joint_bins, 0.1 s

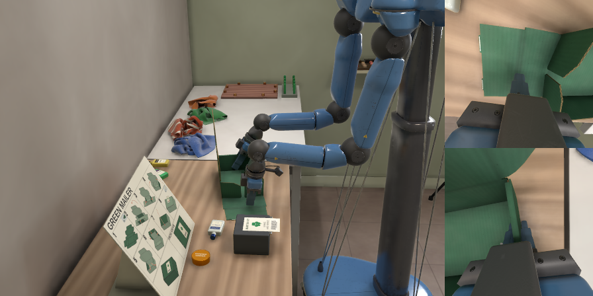R joints -2 -3 95 -1 -60 1, 534 -200 25, 53 1 -85, 3 -100 0, 13. L joints -8 6 90 9 -88 7, 499 122 29, 13 -17 -98, -3 -99 17, 0. Torso joints 740. Base. Camera 617 1572 871, -2 -92 -39, -100 4 -4

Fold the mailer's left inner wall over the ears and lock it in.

128 128 128 128 128 128 11 132 134 121 119 120 123 0 128 128 128 128
